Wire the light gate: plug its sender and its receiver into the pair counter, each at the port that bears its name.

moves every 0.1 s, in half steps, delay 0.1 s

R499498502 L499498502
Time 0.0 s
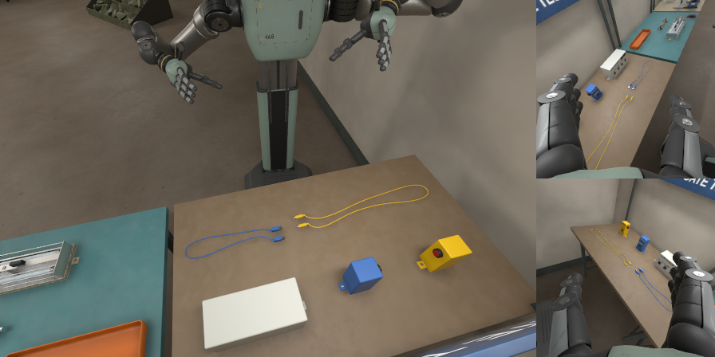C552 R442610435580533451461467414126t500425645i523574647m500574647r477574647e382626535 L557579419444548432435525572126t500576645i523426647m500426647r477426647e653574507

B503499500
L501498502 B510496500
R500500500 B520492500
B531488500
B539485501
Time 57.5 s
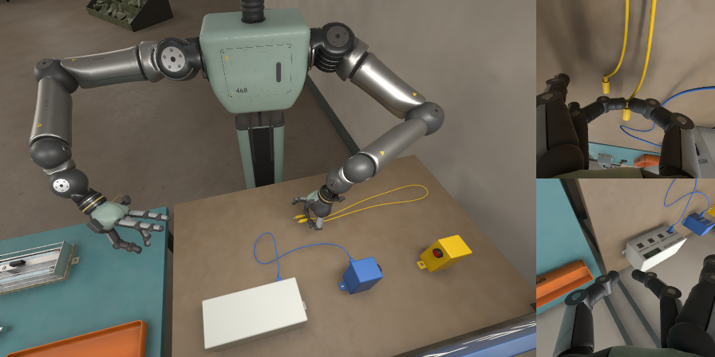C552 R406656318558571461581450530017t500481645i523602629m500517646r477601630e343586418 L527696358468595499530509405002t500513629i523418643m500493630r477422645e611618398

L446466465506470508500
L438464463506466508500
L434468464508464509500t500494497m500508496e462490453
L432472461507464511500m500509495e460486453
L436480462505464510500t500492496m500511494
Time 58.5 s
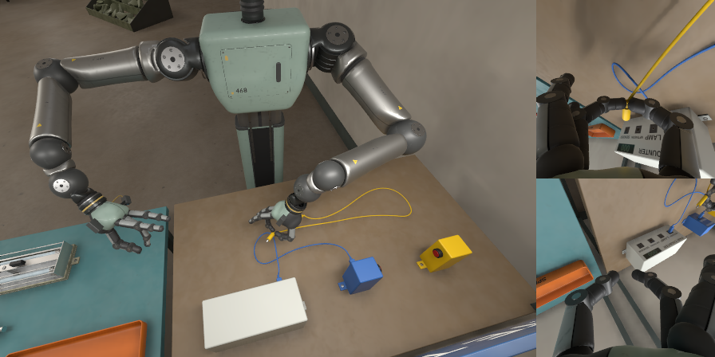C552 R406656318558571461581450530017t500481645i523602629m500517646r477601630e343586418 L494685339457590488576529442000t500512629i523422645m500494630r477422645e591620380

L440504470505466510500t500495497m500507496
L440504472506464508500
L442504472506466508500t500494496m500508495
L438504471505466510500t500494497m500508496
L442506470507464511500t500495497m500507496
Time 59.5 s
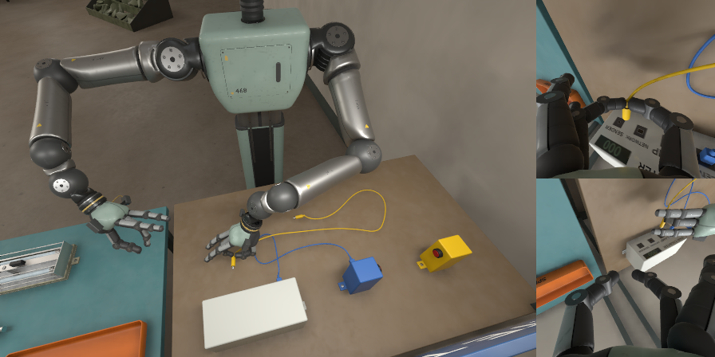C552 R406656318558571461581450530017t500481645i523602629m500517646r477601630e343586418 L462690321456585472588547502001t500512629i523422645m500494630r477423646e562630373

L465522464503482505500m500511494
L476514476501488504500t500492495m500512493
L490506491i500501500m500511493
Lt500495497m500507496
hold
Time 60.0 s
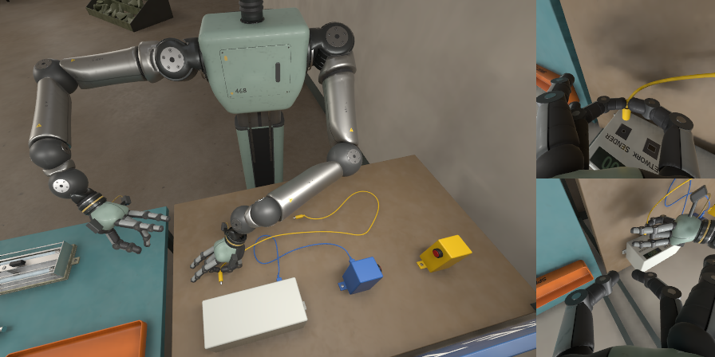C552 R406656318558571461581450530017t500481645i523602629m500517646r477601630e343586418 L452695312457584469585550516000t500512629i523422645m500494630r477423646e550632372

hold
L505498491
L506498479
L508498465498498499500
L508500459
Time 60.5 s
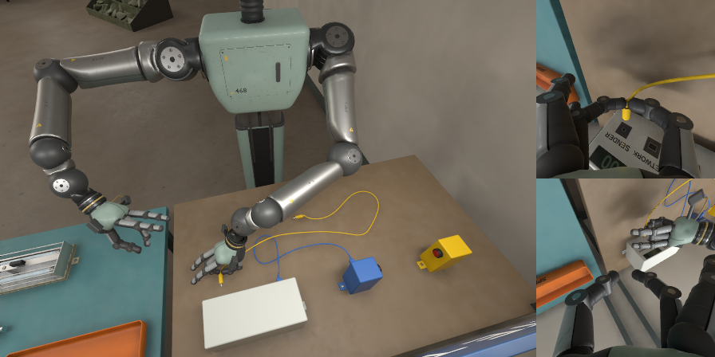C552 R406656318558571461581450530017t500481645i523602629m500517646r477601630e343586418 L453695311457584468585550516001t500512629i523423645m500494630r477423646e550631371

L507498462
L506496473
L505498489
hold
L501498502
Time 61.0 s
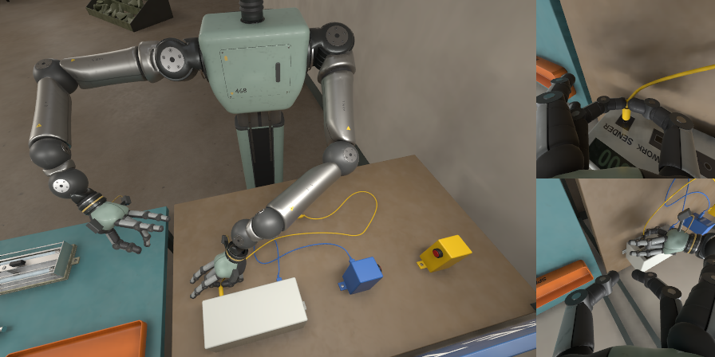C552 R406656318558571461581450530017t500481645i523602629m500517646r477601630e343586418 L454696301457584468585550517001t500512629i523423645m500494630r477423646e546628370

hold
hold
L502498499
L502498494
L502498494
L502500494
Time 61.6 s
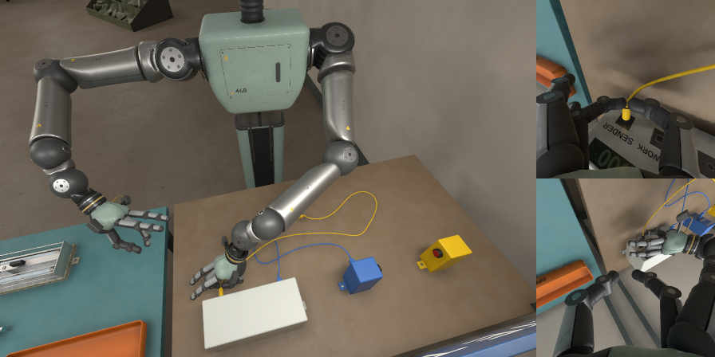C552 R406656318558571461581450530017t500481645i523602629m500517646r477601630e343586418 L454696300457584467585550516001t500512629i523423645m500494630r477423646e546628369

L502498494
L504496493
L507496490
L510496488t500494497m500508496
L509494490500498500500t500493496i500499500m500509495
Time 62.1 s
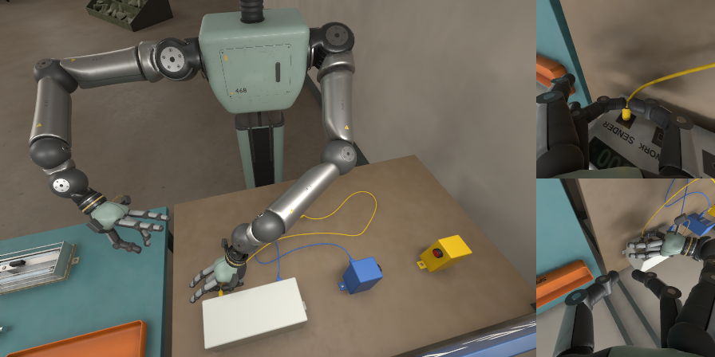C552 R406656318558571461581450530017t500481645i523602629m500517646r477601630e343586418 L454696298457584468585550516001t500512629i523423645m500494630r477423646e544627369

Lm500511494
Lt500491495m500512493
Lt500490494m500513491
Lt500489493m500515490
L506498493
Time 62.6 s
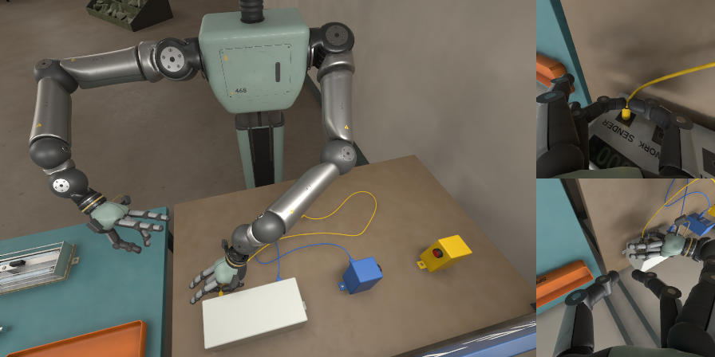C552 R406656318558571461581450530017t500481645i523602629m500517646r477601630e343586418 L455696298457584468585550517000t500512630i523422645m500494630r477423646e544627369

L507500490
L508498488
L507496490
L510496488
L511496484
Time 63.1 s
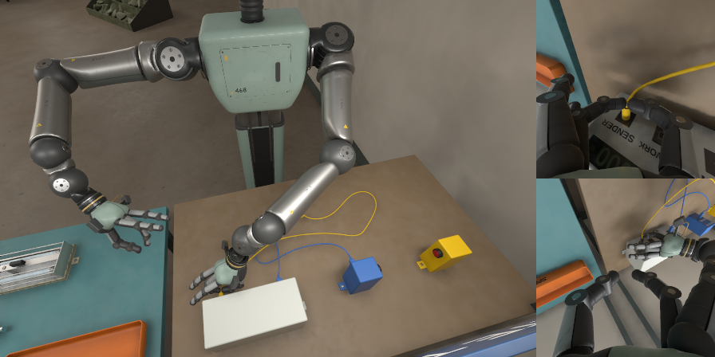C552 R406656318558571461581450530017t500481645i523602629m500517646r477601630e343586418 L455696297457584468585550517000t500512629i523422645m500494630r477423646e544626369

L511496483
L512496481
hold
hold
L508496486
L507496492
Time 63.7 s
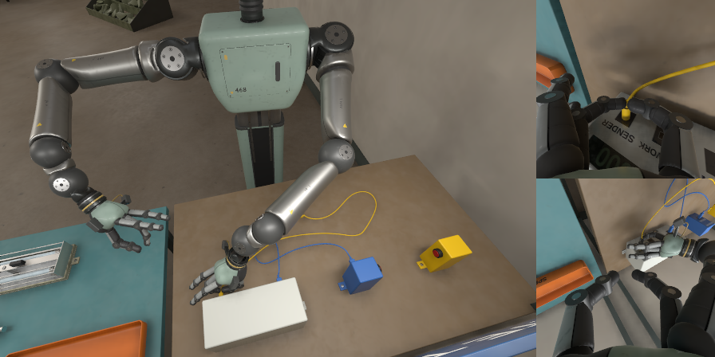C552 R405656319558571461581450530017t500481645i523602629m500517646r477601630e343587418 L455696297457585468585550517000t500512629i523422645m500494630r477423646e543626368

L504498499
L501498504
L500498506
hold
Lt500493496i500501500m500511494
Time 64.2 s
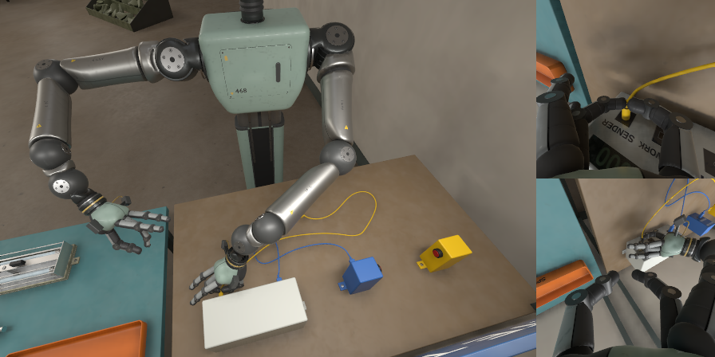C552 R406656318558571461581450530017t500481645i523602629m500517646r477601630e343586418 L455696297457584467585550517000t500511629i523422645m500494630r477423646e544627369

Lt500495497m500507496
hold
Lt500498498i500493497m500503498r500494497
L501498502t500503499i500483491m500495499r500483490
Lt500506500i500481489m500490500r500483490
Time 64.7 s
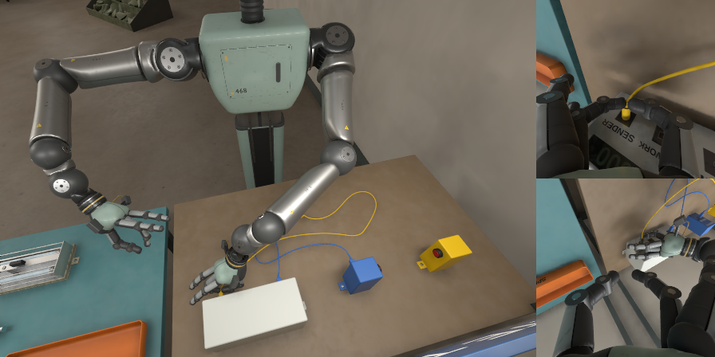C552 R406656318558571461581450530017t500481645i523602629m500517646r477601630e343586418 L455696297457584467585550517002t500512630i523419644m500493630r477420644e544627369

Lt500506500i500484489m500490500r500487491
Lt500506500i500488491m500493501r500488491
Lt500503500r500491493
hold
hold
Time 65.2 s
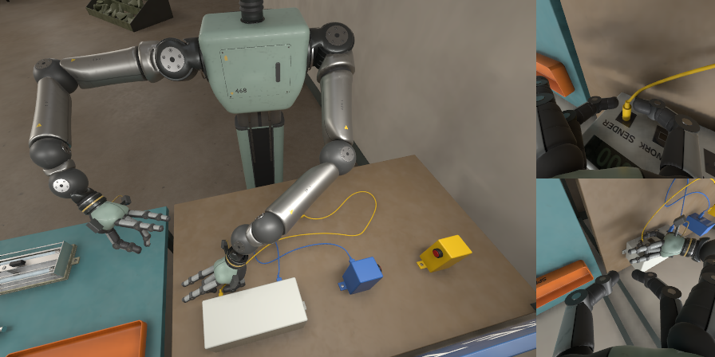C552 R406656318558571461581450530017t500481645i523602629m500517646r477601630e343586418 L455696297457584467585550517018t500519629i523398630m500483630r477399631e544627369

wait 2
L507490504
L512480510t500499500
L514470517
L513460527
L508448544
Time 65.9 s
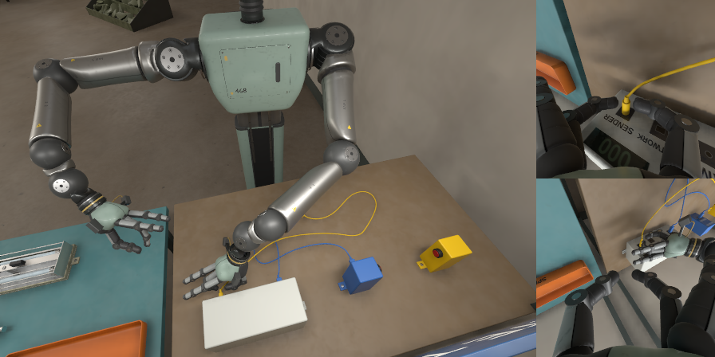C552 R406656318558571461581450530017t500481645i523602629m500517646r477601630e343586418 L456692299457584467585550517018t500519629i523397629m500483631r477397629e547627369

L506442558500504500500
L520458560497514497500
L535476556496524493500
L549492552495532490500
L559498549494536492500
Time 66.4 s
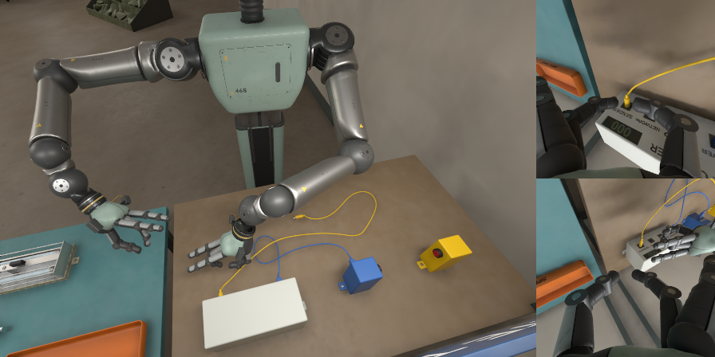C552 R405656318558571461581450530017t500481645i523602629m500517646r477601630e343586418 L461681313456585470587548508018t500518629i523397629m500483631r477397629e558627370

L564502552494536492500
L567502555493536489500
L565502555493536489500
L564502550495536490500e559486518
L564502550495536490500e559484520
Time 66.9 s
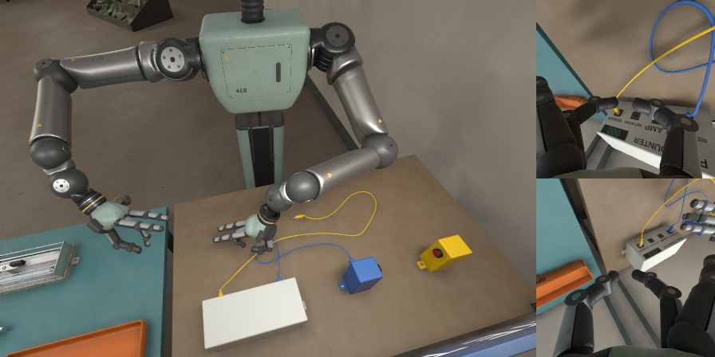C552 R406656318558571461581450530017t500481645i523602629m500517646r477601630e343586418 L478682326455587478588539475018t500518629i523397629m500483631r477397629e576627375

L570502552492536491500e561486526
L573502555492536491500
L573502557495536490500e563472527
L573502557495536490500e562460525
L573500555493536489500e560466530
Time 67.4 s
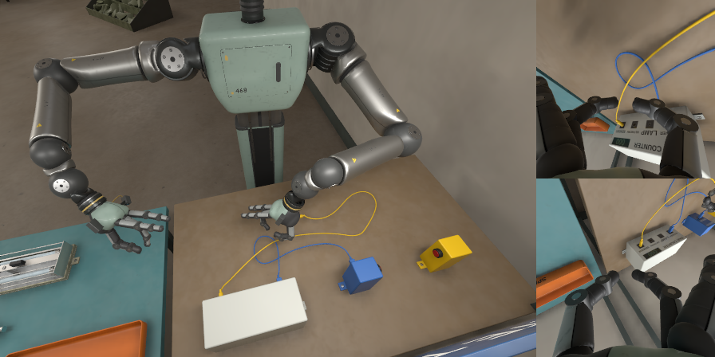C552 R406656318558571461581450530017t500481645i523602629m500517646r477601630e343586418 L496683340457589486578529444018t500518629i523397629m500483631r477397629e593622382

L573502557494536492500e554476537
L569502556494536492500
L569504556493536489500
L566508553493534489500
L560516551494532492500
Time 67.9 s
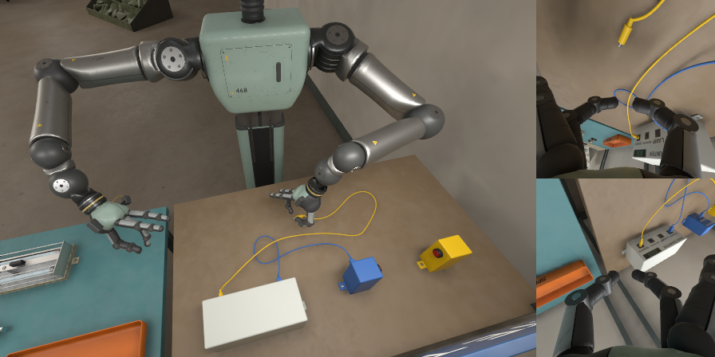C552 R406656318558571461581450530017t500481645i523602629m500517646r477601630e343586418 L515684355462592493556517419018t500518629i523397629m500483631r477397629e608615392

L552528549496530493500
L541546545496526493500
L530558540495522494500
L519550528497516497500
L511532518499510498500
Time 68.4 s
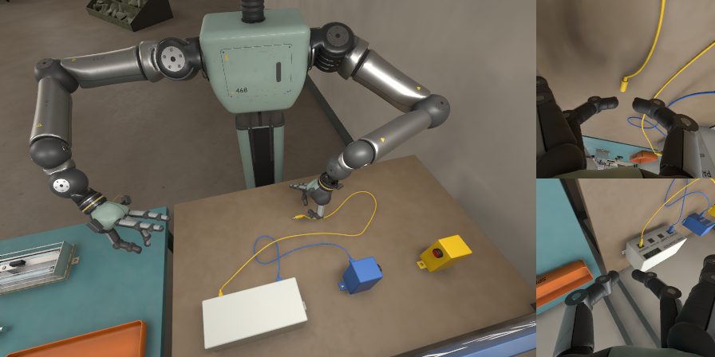C552 R406656318558571461581450530017t500481645i523602629m500517646r477601630e343586418 L528694367467594497534509406018t500518629i523397629m500483631r477397629e616615403

L504514507
hold
hold
hold
L494510500498502499500
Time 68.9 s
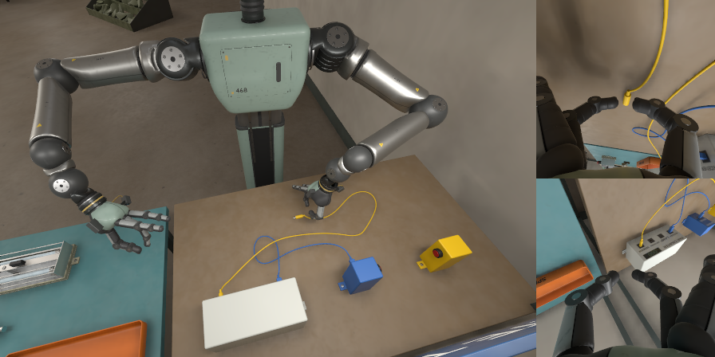C552 R406656318558571461581450530017t500481645i523602629m500517646r477601630e343586418 L529698369468595498530508405018t500518629i523397629m500483631r477397629e616616405

L487522496498506499500
L483530495500508500500
L485534494500508500500
L488530497
L496522501
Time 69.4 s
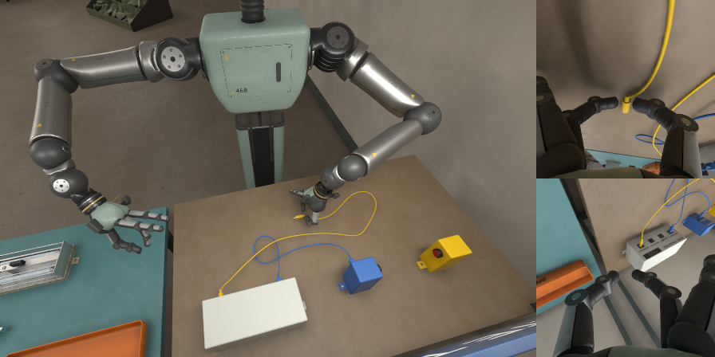C552 R406656318558571461581450530017t500481645i523602629m500517646r477601630e343586418 L526705368469595500525508403018t500518629i523397629m500483631r477397629e612620402

L499512502
hold
Lt500501501
hold
Lt500500501m500502500
L501502504t500497501m500505500
L499500504
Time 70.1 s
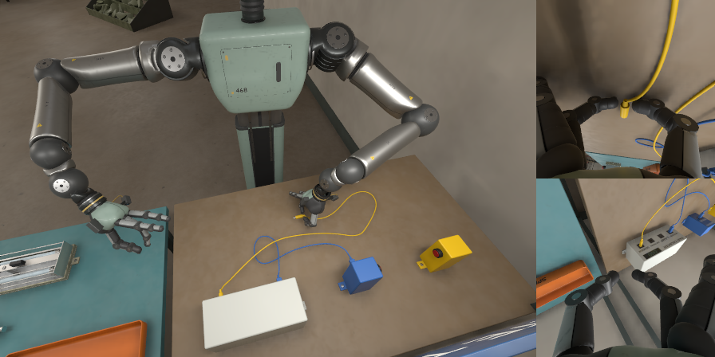C552 R406656318558571461581450530017t500481645i523602629m500517646r477601630e343586418 L525707367469595499525507403017t500517628i523397629m500483631r477397629e611622402

Lt500497501m500505500
Lt500497501m500505500
Lt500497501m500505500
Lt500497501m500505500
Lt500501500m500502499
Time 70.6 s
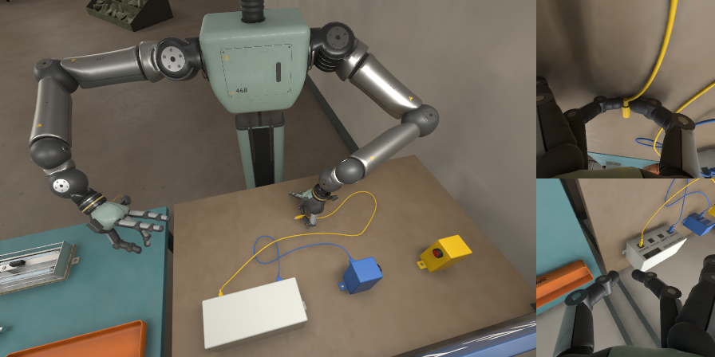C552 R406656318558571461581450530017t500481645i523602629m500517646r477601630e343586418 L525707367469595499525507403006t500514628i523397629m500490631r477397629e611622401

Lt500497498i500502501m500508495r500502501
Lt500493496i500505504m500513492r500505504
Lt500490495i500506505m500516490r500506505
Li500506505r500506505
Li500506505r500506505
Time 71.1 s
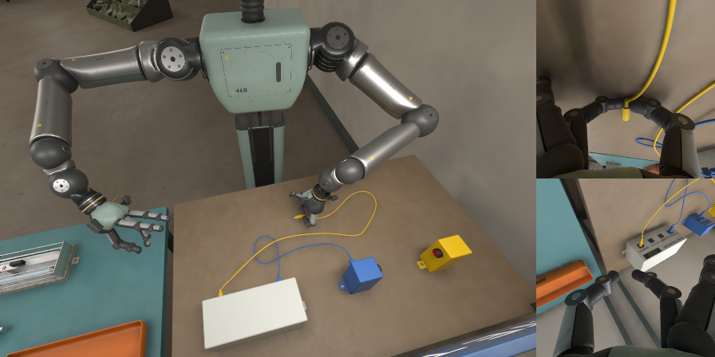C552 R406656318558571461581450530017t500481645i523602629m500517646r477601630e343586418 L525707367469595499525508403002t500513628i523401632m500493630r477401632e611622401

L501492502i500506505r500507505
L504482501i500506505m500514491r500507505
L504468501t500492496i500507505m500512493r500507504
L505456504t500495498m500508496r500507504
L506458502t500496498m500507497r500506504
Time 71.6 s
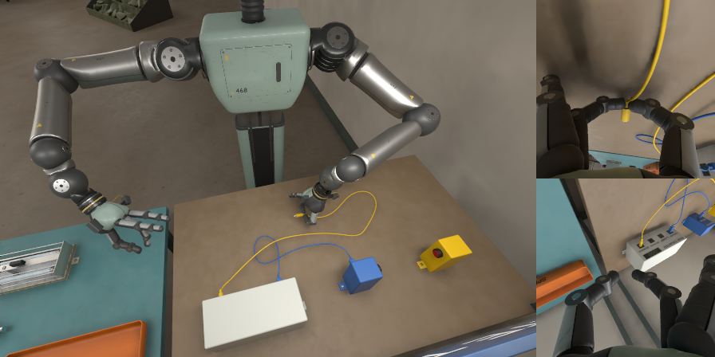C552 R406656318558571461581450530017t500481645i523602629m500517646r477601630e343586418 L525704368469595500525508403002t500512628i523408638m500493630r477411640e612621401

L503470503i500503502r500506503
L501482502
Lr500501500
Lr500502501
Li500499500r500503501
